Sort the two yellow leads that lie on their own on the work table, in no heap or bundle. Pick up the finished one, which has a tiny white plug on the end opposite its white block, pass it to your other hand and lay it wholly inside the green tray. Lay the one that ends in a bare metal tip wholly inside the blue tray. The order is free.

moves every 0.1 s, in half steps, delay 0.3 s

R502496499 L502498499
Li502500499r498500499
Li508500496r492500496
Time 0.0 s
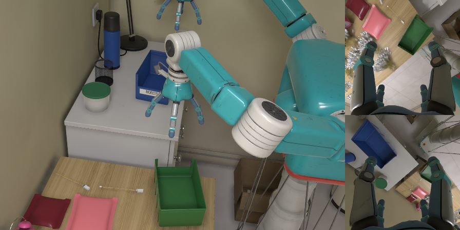C536 R517639583500600499490499400126t500427623i572500623m500572623r428500623e582599610 L516660466500600501510499599126t500573623i573500623m500427623r427500623e556619407

Li514500492r486500492
Li519500488r481500488
Li515500491r485500491
Li511500492r489500492
hold
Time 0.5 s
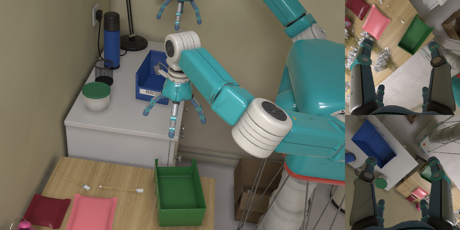C536 R517639583500600499490499400126t500427623i572500623m500572623r428500623e582599610 L516660465500600501510499599126t500573623i582500619m500427623r418500619e556619407

Li503500497r497500497
hold
Ri502500499r498500499
Ri509500496r491500496
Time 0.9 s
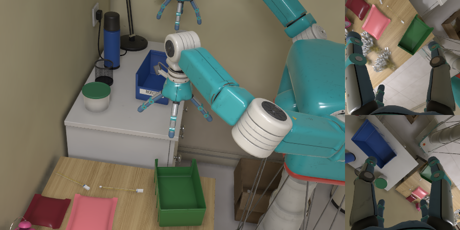C536 R517639583500600499490499400126t500427623i572500623m500572623r428500623e582599610 L516660465500600501510499599126t500573623i595500610m500427623r405500610e556619407

Ri512500494r488500494
Ri520500488r480500488
hold
Ri512500491r488500491
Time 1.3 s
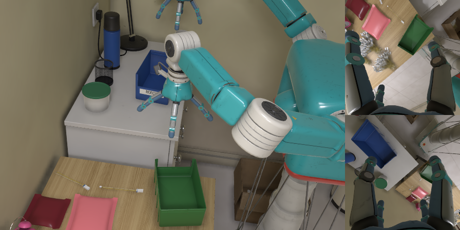C536 R517639583500600499490499400126t500427623i575500622m500572623r425500622e582599610 L516660465500600501510499599126t500573623i596500608m500427623r404500608e556619407

hold
hold
hold
R502502499 L502500499
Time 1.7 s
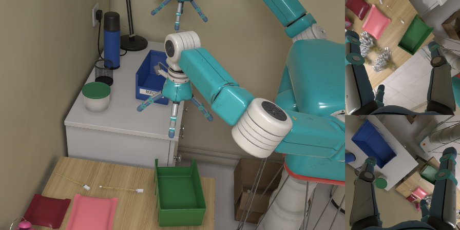C536 R517639583500600499490499400126t500427623i594500610m500572623r406500610e582599610 L516660465500600501510499599126t500573623i596500608m500427623r404500608e556619407

R502508499e497516505 L502508499e496520499
R502518501e496530507 L502518499e494538500
R502530501e495540505 L502528501e494548500
R502538499e495548505 L502536501e494552500
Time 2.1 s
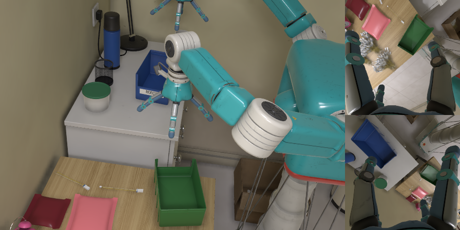C536 R517639583500600499490499400126t500427623i596500609m500572623r404500609e582599610 L516661465500600501510499599126t500573623i596500608m500427623r404500608e556619407

R502544499e494552508 L502546499e493558498
R502548499e494552510 L502550499e493558496
R502544499e496548507 L502544499e493552498
R502542499e495548505 L502540499e494550500
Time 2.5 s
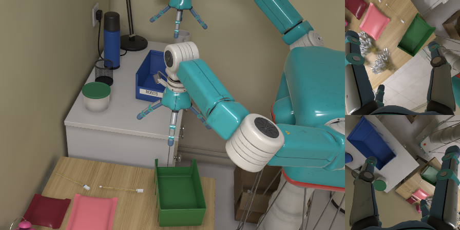C536 R517647583500600499490499400126t500427623i596500609m500572623r404500609e581608612 L516669466500600501510499599126t500573623i596500608m500427623r404500608e555629407

R502540499e495548505 L502538499e494550500
R502540499e495548505 L502540499e494550500
R502536499e495544504 L502536499e494548500
R502536499e495544505 L502538499e494548500
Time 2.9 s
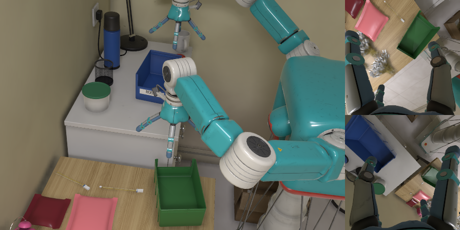C536 R517657583500600499490499400126t500427623i596500609m500572623r404500609e580619613 L515678466500600501510499599126t500573623i596500608m500427623r404500608e554641406

R502536499e495544505 L502538499e494546500
R502534501e495544504 L502534499e494544500
R502538501e495546505 L502538499e494548500
R502542499e495548505 L502542501e494550500
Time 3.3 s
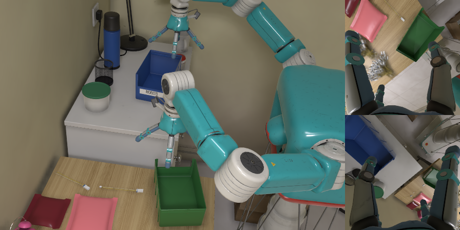C536 R516667583500600499490499400126t500427623i596500609m500572623r404500609e579629615 L515689465500600501510499599126t500573623i596500608m500427623r404500608e552652406

R502540499e493548506 L502540501e494550500
R502536499e493546504 L502536499e494548500
R504540499e493548506 L502540499e491552498
R504540499e493550506 L502540499e492552500
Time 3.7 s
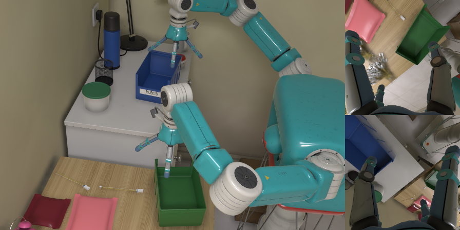C536 R516676583500600499490499401126t500427623i596500609m500572623r404500609e578639616 L515697466500600501510499599126t500573623i596500608m500427623r404500608e551663405

R502540499e492552508 L502540499e491552498
R502538499e491550507 L502538501e491550498
R502534499e493548506 L502534501e492550500
R502526501e493546504 L504526499e490546501
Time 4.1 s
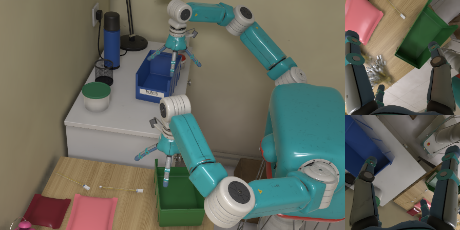C536 R517685583500600499490499400126t500427623i596500609m500572623r404500609e577650617 L515706465500600501510499599126t500573623i596500608m500427623r404500608e549674405

R504516501e493536504 L504516499e492536502
Re495520504 Le494520502
R504498499
hold
